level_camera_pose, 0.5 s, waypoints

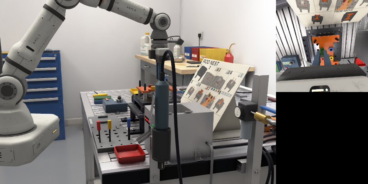R 90 188 1181, 1 100 0, 25 0 -97, 11. Camera 1190, 0 21 98, 100 1 0
R523547545501600500525500403011

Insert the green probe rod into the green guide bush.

R522548545501600500525500403021
